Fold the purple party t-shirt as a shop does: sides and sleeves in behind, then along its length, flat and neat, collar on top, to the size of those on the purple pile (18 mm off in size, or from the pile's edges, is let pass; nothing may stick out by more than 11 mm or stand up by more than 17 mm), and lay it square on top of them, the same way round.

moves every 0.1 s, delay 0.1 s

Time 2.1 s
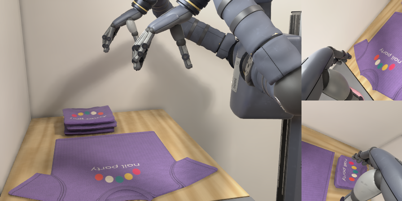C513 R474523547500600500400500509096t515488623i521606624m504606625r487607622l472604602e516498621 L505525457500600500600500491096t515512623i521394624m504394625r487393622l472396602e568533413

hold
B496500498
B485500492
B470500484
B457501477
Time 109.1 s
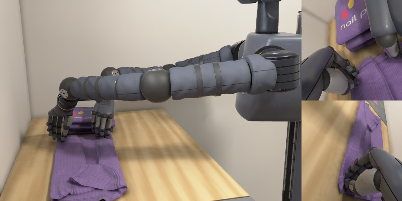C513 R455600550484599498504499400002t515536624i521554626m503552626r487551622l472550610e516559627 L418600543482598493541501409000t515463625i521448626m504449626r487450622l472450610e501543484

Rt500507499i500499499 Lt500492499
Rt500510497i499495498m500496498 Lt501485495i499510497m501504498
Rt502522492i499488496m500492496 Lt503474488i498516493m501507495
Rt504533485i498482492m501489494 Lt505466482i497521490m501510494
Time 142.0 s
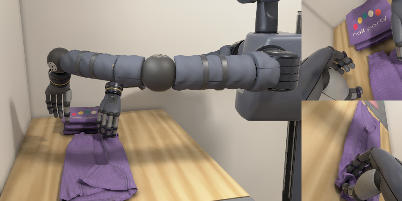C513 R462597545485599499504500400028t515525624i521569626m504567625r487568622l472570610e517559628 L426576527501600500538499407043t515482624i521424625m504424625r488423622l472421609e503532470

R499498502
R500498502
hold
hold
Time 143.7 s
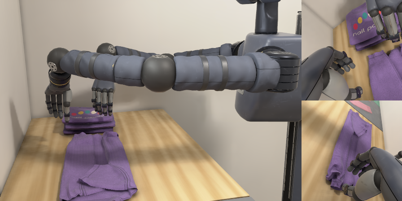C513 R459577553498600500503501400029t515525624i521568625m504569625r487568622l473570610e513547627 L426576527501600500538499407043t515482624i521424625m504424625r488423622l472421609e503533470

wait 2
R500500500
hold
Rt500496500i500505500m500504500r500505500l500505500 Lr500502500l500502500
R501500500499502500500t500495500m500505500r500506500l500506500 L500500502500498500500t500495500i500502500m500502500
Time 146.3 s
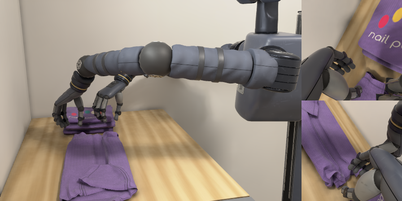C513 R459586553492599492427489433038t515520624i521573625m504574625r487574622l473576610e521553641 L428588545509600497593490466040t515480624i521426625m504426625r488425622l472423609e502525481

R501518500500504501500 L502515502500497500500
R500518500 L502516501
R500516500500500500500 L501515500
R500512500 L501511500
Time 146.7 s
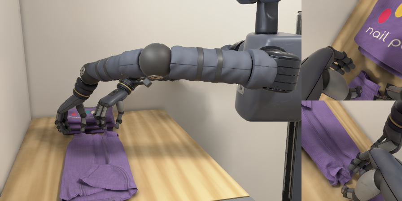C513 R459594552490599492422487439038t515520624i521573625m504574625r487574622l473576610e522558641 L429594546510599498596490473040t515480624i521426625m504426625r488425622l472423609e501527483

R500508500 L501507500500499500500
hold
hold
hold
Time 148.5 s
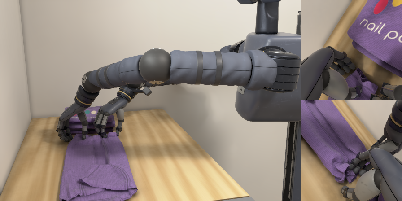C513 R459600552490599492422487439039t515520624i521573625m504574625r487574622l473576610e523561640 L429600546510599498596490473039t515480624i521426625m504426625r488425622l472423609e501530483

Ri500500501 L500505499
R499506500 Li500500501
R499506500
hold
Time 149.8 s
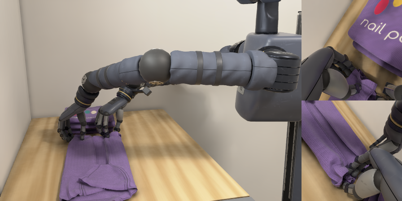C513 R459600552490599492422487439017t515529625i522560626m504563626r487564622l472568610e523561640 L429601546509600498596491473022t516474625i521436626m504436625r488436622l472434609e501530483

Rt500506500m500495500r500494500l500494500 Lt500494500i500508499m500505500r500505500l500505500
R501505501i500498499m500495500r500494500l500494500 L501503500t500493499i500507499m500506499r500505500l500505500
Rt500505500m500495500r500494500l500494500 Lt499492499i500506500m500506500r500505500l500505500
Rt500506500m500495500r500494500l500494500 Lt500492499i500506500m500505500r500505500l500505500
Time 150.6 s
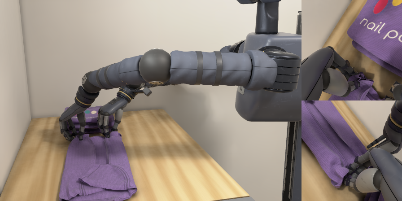C513 R459600552489599492422487439003t515538626i522559626m504553627r487549622l472553609e523561640 L429601546510599498596490473003t515467625i521450626m504449626r488450622l472447609e501530483

Rt501522491i499489496m500493496r500500499l501498500 Lt501484495i499508497m500502498
Rt503533484i499482493m501489494 Lt503473489i498514494m500505496
Rt504536482i499480492m501488494r500499500l500499500 L499503500t504465484i497518491m501508495
Ri498481492 Lm501508496
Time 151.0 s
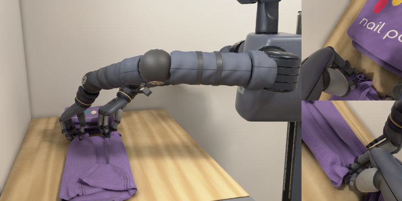C513 R459600552489599492422486439000t516541625i523557626m505554627r487548621l473550609e523561640 L430601546510599498596490473000t515465624i522451625m504450625r488453622l472451609e501530483

R501505500 L500503500
Li497519491m500509496
hold
L499504500i497520491
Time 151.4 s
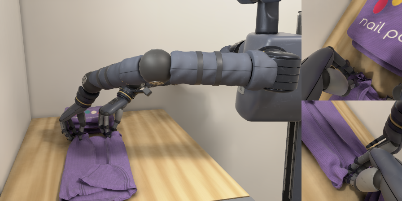C513 R459600552489599492422487439000t515543625i522556625m504553627r487547621l472549609e523562640 L430601546510599498596490473000t515464624i522449626m504449625r488453622l472451609e501530483

R500504501
Rt504533483 Lt505466484i498520490m501509495
hold
hold
L499503499
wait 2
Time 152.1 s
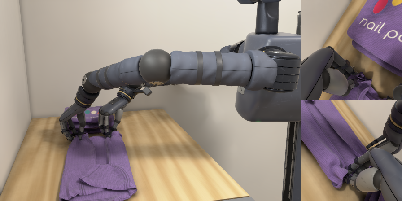C513 R459600552489599492422487439000t515543625i522556625m504553627r487547621l472549609e523561640 L429601546510599498596490473000t515464624i522449626m503450625r488453622l472451609e501530483

R500505501
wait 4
R500503501 L499502500
R500501502 L499500500
R500498502 L499497500
R501495502 L499494500499501500500
R502492502500500499500 L498491500
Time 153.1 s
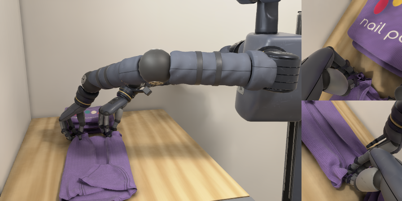C513 R459600552490599492422487439000t515543625i522556625m504553627r487547621l472549609e523561641 L429600546510599498596490473000t515464624i522449626m503450625r488453622l472451609e501530483

R502490502500500499500 L497489500
R502489502 L497490500
R502490502 L497490501
R502491503 L496490501
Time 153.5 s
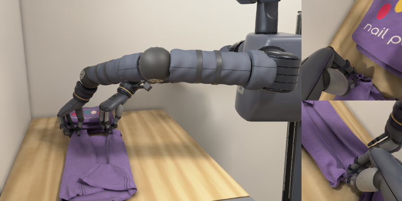C513 R460596553491599492422488439000t515543625i522556625m504553627r487547621l472549609e523559642 L428596546510599497596489473000t515464624i522449626m503450625r488453622l472451609e501529484

R503491504 L495491501
R503491504 L494492501
R503492504 L494491500
R503493504 L494492500
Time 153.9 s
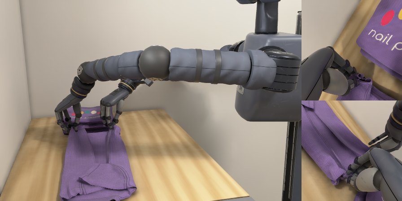C513 R461592555491599492422488439000t515543625i522556625m504553627r487547621l472549609e523557643 L426592547510599497596489473000t515464624i522449626m503450625r488453622l472451609e501528485

R503494503 L495494501
R502495502 L496496501
R502497502 L497497500
hold
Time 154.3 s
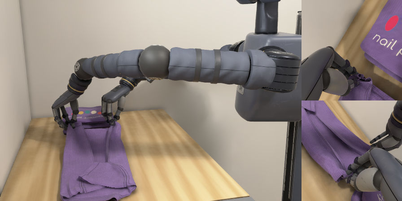C513 R462589556491599492422488439000t515543625i522556625m504553627r487547621l472549609e524556645 L424590547510599497596489473000t515464624i522449626m503450625r488453622l472451609e501528487

L500500500
hold
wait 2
Re498490501
Re497478504
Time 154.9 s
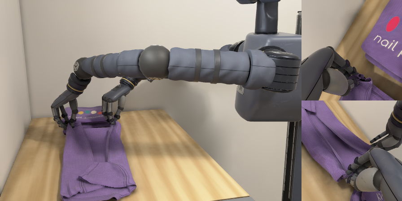C513 R462589556491599492422488439000t515543625i522556625m504553627r487547621l472549609e524556645 L423589547510599497596489473000t515464624i522449626m503450625r488453622l472451609e501528488

R500499500e496470504
Re496467503
Re497467502
Re497470499
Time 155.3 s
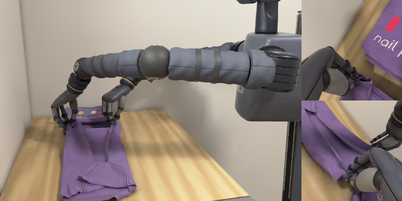C513 R462589556491599492422488439000t515543625i522556625m504553627r487547621l472549609e523545647 L423589547510599497596489473000t515464624i522449626m503450625r488453622l472451609e501528488

Re497470497
Re497469495
Re497459493 Le500500501
Re497452491
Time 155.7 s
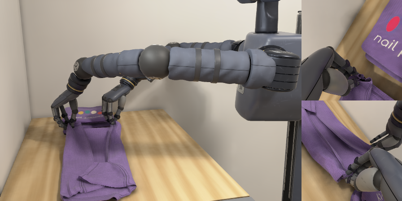C513 R462589556491599492422488439000t515543625i522556625m504553627r487547621l472549609e522537647 L423589547510599497596490473000t515464624i522449626m503450625r488453622l472451609e501528488

R499497502501501500500
hold
hold
hold
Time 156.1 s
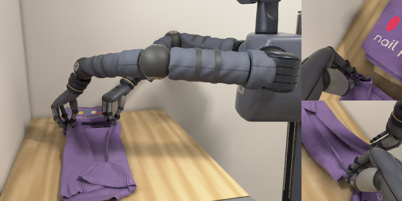C513 R462589556491599493422489439000t515543625i522556625m504553627r487547621l472549609e522525644 L423589547510599497596489473000t515464624i522449626m503450625r488453622l472451609e501528488

hold
hold
hold
hold
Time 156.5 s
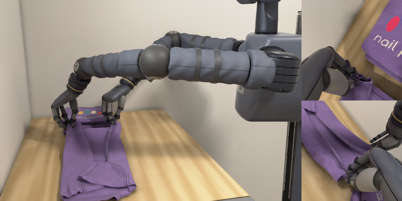C513 R462589556491599493422489439000t515543625i522556625m504553627r487547621l472549609e522525644 L423589547510599497596490473000t515464624i522449626m503450625r488453622l472451609e501528488

R500498500501500500500 L499497500501500500500
R501494500502500501500 L499493500502500500500
R501490501503499501500 L499489501504500501500
R501487502505499501500 L498486502505500501500
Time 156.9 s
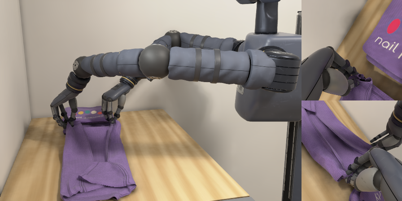C513 R462587556490599495422489439000t515543625i522556625m504553627r487547621l472549609e522524644 L423588547510599499596490473000t515464624i522449626m503450625r488453622l472451609e501527487

R500485502506500501500 L497484502506500501500
R500483502506500502500 L498482502507500501500
R501482502506500502500 L498481502507500501500
R501481503506500501500 L499481502506500501500e501491494
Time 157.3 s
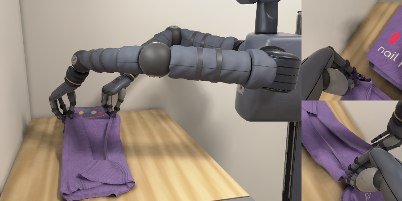C513 R462581558488599503422493438000t515543625i522556625m504553627r487547621l472549609e522519643 L422580548508599508596494472000t515464624i522449626m503450625r488453622l472451609e501526484

R500481503505500501500 L499482503504500501500
R499481504504500501500 L499481503504500501500
R499481504503500501500 L499482504504500501500
R500481503503500500500 L499481504503500501500
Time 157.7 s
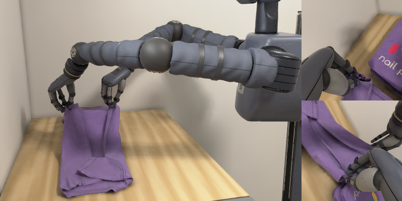C513 R462573560486599510422496437000t515543625i522556625m504553627r487547621l472549609e523513642 L421573550507599515596498472000t515464624i522449626m503450625r488453622l472451609e502523482

R500481503503500500500 L500481504503500501500
R500482504504500501500e503486497 L500481504503500501500
R499482504504500501500e504486498 L499482503503500501500
R499481504503500500500e504489498 L499482504503500501500
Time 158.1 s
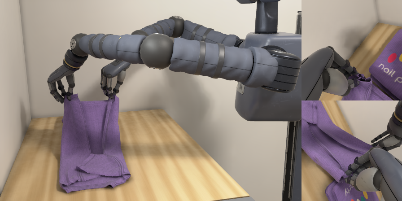C513 R462565561485598515422498437000t515543625i522556625m504553627r487547621l472549609e524509641 L421564552505598519596500472000t515463624i522449626m503450625r488453622l472451609e502520482

R499481505503500500500e504491499 L499482505503500500500
R499482505e504491500 L499481505503500500500
R500482505502500501500 L499481505503500501500
R500482506503500501500 L500482505
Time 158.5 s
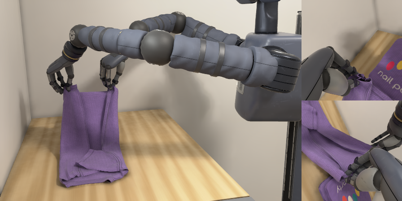C513 R461557563485597518422500437000t515543625i522556625m504553627r487547621l472549609e526504640 L420557554505597524596502472000t515463624i522449626m503450625r488453622l472451609e503518483

R499481506503500500500 L499482506502500501500
R499482506503500500500 L499482506503500500500
R499484505 L499484505503500500500
R499487504502500500500 L499487504
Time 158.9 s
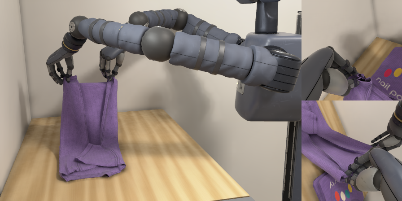C513 R461549566484596523423502437000t515543625i522556625m504553626r487547621l472549609e527501640 L420549557504596527596504472000t515463624i522449626m503450625r488453622l472451609e503515485

R500491503 L500490503501501501500
R500494502501500500500 L500493502
L499497501501500500500
hold
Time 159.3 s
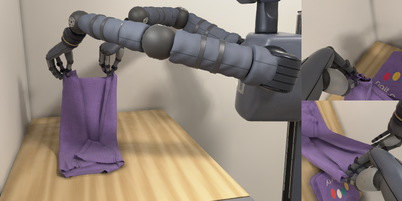C513 R460545567484596524422503437000t515543625i522556625m504553626r487547621l472549609e528499640 L420545558503596529596505471000t515463624i522449626m503450625r488453622l472451609e503514487

hold
hold
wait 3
R501500497 L501500497
R501500494 L501500494
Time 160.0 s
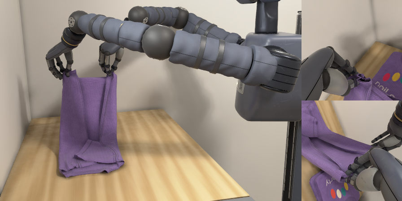C513 R460545567484596524422503437000t515543625i522556625m504553626r487547621l472549609e528499640 L420545558504596529596505472000t515463624i522449626m503450625r488453622l472451609e503514487

R501500490 L501501490501500501500
R502501486 L501502487e501498483
R502502483 L501503484502500500500e502498481
R502503482500500501500 L502502483502500500500e502500480
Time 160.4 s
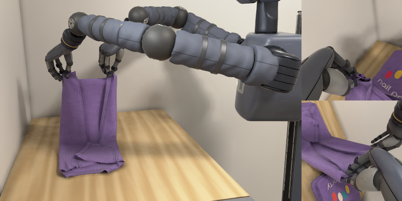C513 R461546562484596524423503437000t515543625i522556625m504553626r487547621l472549609e526499637 L420546553503595530596506472000t515463624i522449626m503450625r488453622l472451609e504514482

R502504481e495495486 L502503483502500501500
R503504481 L502503483
R503503482 L502504483502500500500
R502504482 L502504483502500500500
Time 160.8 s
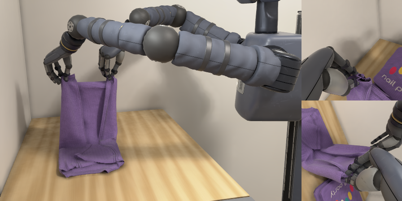C513 R462547554483596524423502437000t515543625i522556625m504553626r487547621l472549609e524497632 L421547546502594533596508472000t515463624i522449626m503450625r488453622l472451609e505514473

R502505482 L502505483502500500500
R503506482 L502506482
R503505482 L502506482501500500500
R502505483 L502505483
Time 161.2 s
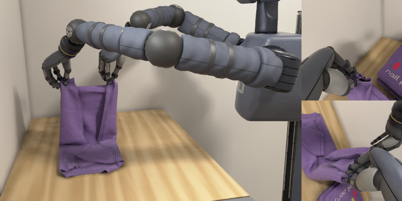C513 R463550547483596524422502437000t515543625i522556625m504553626r487547621l472549609e521497625 L422550539502594535596508472000t515463624i522449626m503450625r488453622l472451609e506517465

R502506483501500500500 L502506483
R503507483e497497483 L502507483
R503508482 L502507483500500501500
R503507482 L503507482
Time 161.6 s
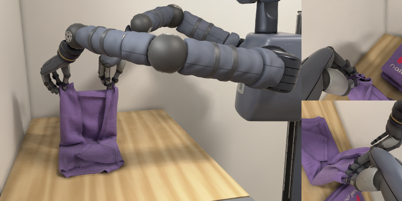C513 R464552539483595525422503437000t515543625i522556625m504553626r487547621l472549609e519497619 L423553531502593536596509473000t515463624i522449626m503450625r488453622l472451609e508519458

R503508483 L503508482501500500500
R503509484 L502509483e506503486
R503509484 L502509484
R503509484 L503508483
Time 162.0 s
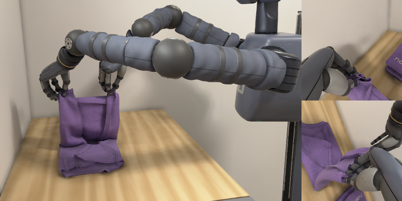C513 R465556532483595525422503437000t515543625i522556625m504553626r487547621l472549609e518498612 L424556524501593537596509473000t515463624i522449626m503450625r488453622l472451609e510521452

R503509484501500500500 L503509484
R503510483 L502509484
R502510484 L502510484
R502510485500500501500 L503510484501500500500
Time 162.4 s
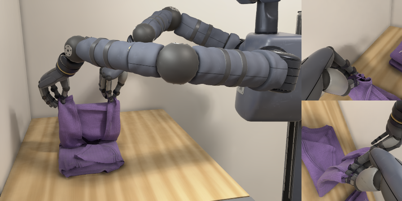C513 R466560525483595526422504437000t515543625i522556625m504553626r487547621l472549609e516500605 L425560517501593537596509473000t515463624i522449626m503450625r488453622l472451609e513523446

R503510485 L503510484
R504510484501500500500 L503510485
R503511484 L503510485501500501500
R503511485501500500500e494515487 L502511485
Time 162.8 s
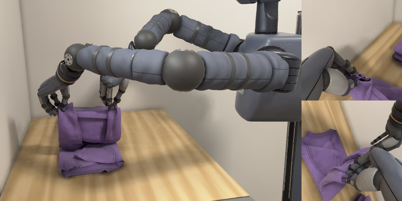C513 R467565518483595527422504437000t515543625i522556625m504553626r487547621l472549609e515502598 L426565510501593538596510473000t515463624i522449626m503450625r488453622l472451609e515526441

R503511486e492521489 L502512485
R503512486e493522489 L503512486
R503512486501500501500e494522488 L503512486501500500500
R503512486e495521487 L503512485
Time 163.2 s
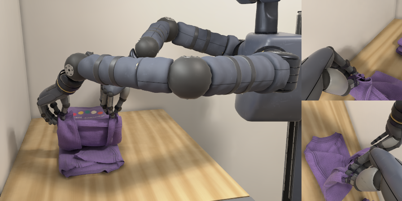C513 R468570512483594528422504437000t515543625i522556625m504553626r487547621l472549609e512510593 L428570504501592538596511473000t515463624i522449626m503450625r488453622l472451609e518530437

R503512485e496521488 L503512485
R503513486e496524488 L503513486501501500500
R503513487501500500500e497524487 L502513488
R503513488e498524486 L502513487
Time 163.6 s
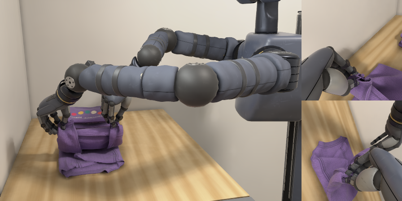C513 R470575506482594529422504437000t515543625i522556625m504553626r487547621l472549609e510519587 L429575498501592540596511473000t515463624i522449626m503450625r488453622l472451609e521533433

R503514487e499524486 L503513487
R503514487e500523486 L503513487
R503514487 L503513487501500500500
R503514488501500500500 L502514488
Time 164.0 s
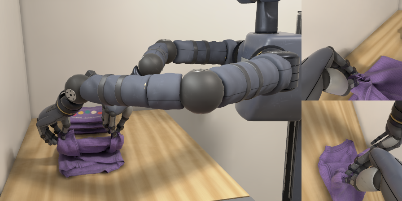C513 R471581500482594530422505437000t515543625i522556625m504553626r487547621l472549609e510530582 L430582492501592540596511473000t515463624i522449626m503450625r488453622l472451609e524536430

R503514489 L502514488
R503514488e503513488 L502515488
R503515489500500501500e503519489 L503515489e503505497
R503515490e504517489 L502514490501500501500e505503495
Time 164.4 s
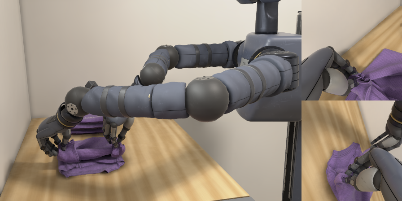C513 R472588495482594531422506437000t515543625i522556625m504553626r487547621l472549609e511534576 L431588487501591541596511473000t515463624i522449626m503450625r488453622l472451609e526540428

R502513492 L502513491e505506496
R502512493 L502512492
R501508495 L501508495
R501507497 L500506498
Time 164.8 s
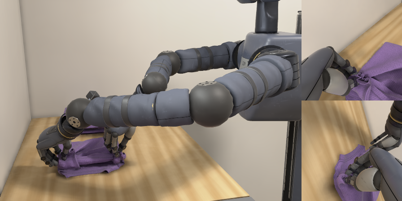C513 R473593491482593531422505437000t515543625i522556625m504553626r487547621l472549609e512540572 L432593483500591542595512473000t516463624i522449626m503450625r488453622l472451609e528542426

L500503499
hold
hold
hold
hold
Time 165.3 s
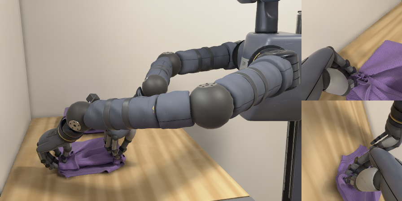C513 R473594491482593531422505437000t515543625i522556625m504553626r487547621l472549609e513541571 L432595483500591542595512473000t516463624i522449626m503450625r488453622l472451609e528543426

R500500500
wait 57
R500499501501500500500 L500499501501500500500
L500498502502500500500
R500498502501500500500 L501498502504500501500
R500497503502500500500 L501497503506500501500
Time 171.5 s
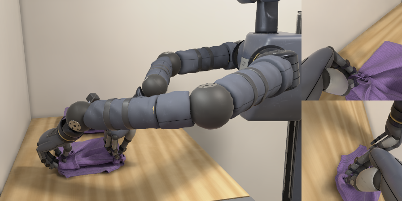C513 R473594491481593531422506437000t515543625i522556625m504553626r487547621l472549609e513540571 L432594483500590543595513473000t516463624i522449626m503450625r488453622l472451609e528543426

R500497503502500500500 L501496505508500501500
R501497503502500500500 L501495505508500502500
R500496504502500500500 L501495505508500502500
R500496504502500500500 L501495505508500501500
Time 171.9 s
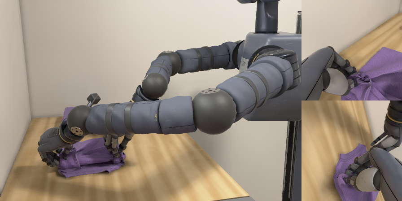C513 R473593492481592534422507438000t515543625i522556625m504553626r487547621l472549609e513539571 L432593485498585552595517475000t516463624i522449626m503450625r488453622l472451609e530546425

R500497503502500500500 L501496504508500501500
R500497503502500500500 L501496503507499501500
R500497502 L501498503505499501500
L500498503503500501500
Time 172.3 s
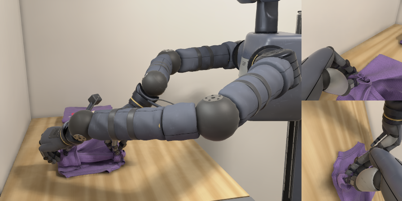C513 R473591493481591537422509438000t515543625i522556625m504553626r487547621l472549609e513538571 L433591487497579561595522477000t516463624i522449626m503450625r488453622l472451609e531549425

R500499501
hold
hold
hold
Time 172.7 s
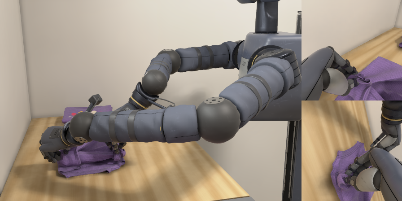C513 R473591494481591537422509438000t515543625i522556625m504553626r487547621l472549609e513538571 L433590488496577563595523478000t516463624i522449626m503450625r488453622l472451609e531550425

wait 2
Rt503528486i498485494m500491495r500502501l499502500 Lt503471487i497518492m501507496r500498500l500498500
Rt501510494i499496497m500501497r500511501l499508501 Lt501487495i499502498m501496499r499490501l499490501
Rt500488500i499509500m500511500r500516501l499519501 Lt500506500i499488500m501486501r499478502l499483501
Rt500480500i500513500m501515500r500515500l501520500 Lt499514501i499483500m501482501r500485500l500483500
Rt500478501i500513500m501515500r501508499l501513499 Lt499517501i499483500m500486500l501490499
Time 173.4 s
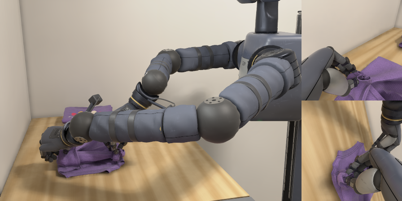C513 R473591494481591537422509438000t515542623i521559625m504557625r487557622l471559610e513538571 L433590488496577563595523478003t516462623i522444626m504444625r487441623l471441610e531550425

Rt500488500r500508499l501506499 Lt500510500i499491499r501495498l501493499
Rt500497500i500502500m500503500r500506500 Lt500503500l501495500
Ri500499500 Li500501500
Lt500499500
